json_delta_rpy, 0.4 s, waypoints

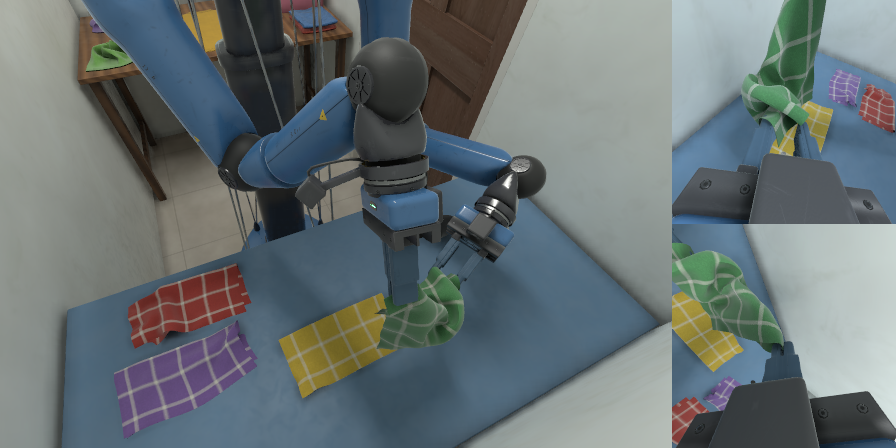R 562 43 1096, 57 -4 -82, 82 -6 57, 2. L 509 178 950, 42 -80 -42, -88 -47 0, 30. Base. Camera 694 -95 1444, -57 22 -79, 33 94 2

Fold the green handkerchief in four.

{"right": {"position": {"x": 0.0, "y": -0.1, "z": 0.1}, "grip": 0.00}, "left": {"position": {"x": -6.3, "y": 11.8, "z": 5.9}, "rotation": {"roll": 0.2, "pitch": 0.1, "yaw": -0.1}, "grip": 0.36}, "base": {"forward": 0.0, "left": 0.4, "turn_left": 0.0}}
